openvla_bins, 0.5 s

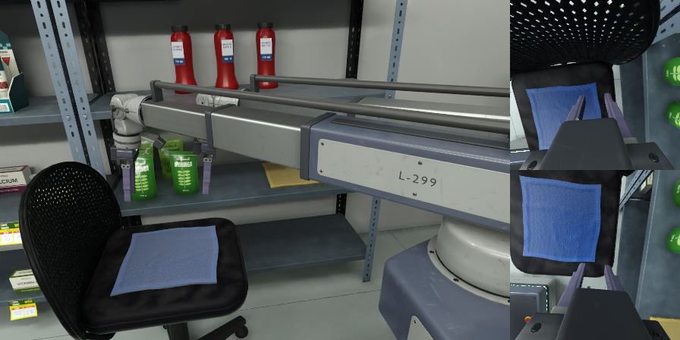R -137 45 945, -11 92 38, -12 -39 91, 36. L -342 63 923, -11 92 38, -12 -39 91, 36. Camera 1028, -3 -92 -40

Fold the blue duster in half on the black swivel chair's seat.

129 164 144 128 127 130 116 129 164 144 128 127 130 116
